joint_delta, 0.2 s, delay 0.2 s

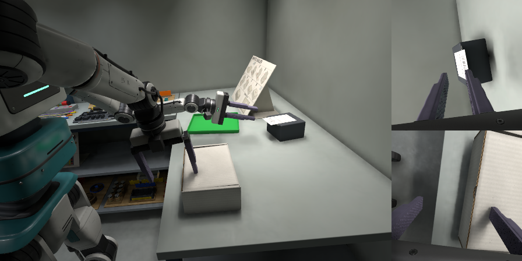R joints 111 15 -123 102 99 -49 -9, 451 -6 81, 14 17 -98, 99 0 14, 125. L joints 35 27 -24 72 12 -24 -66, 771 317 116, 97 -3 -26, -25 1 -97, 32. Torso joints 403. Base. Camera 545 -562 467, -2 91 -42, 100 -2 -10

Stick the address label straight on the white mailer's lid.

R495500501494508497491499 L532484478426511542489500 B500500500
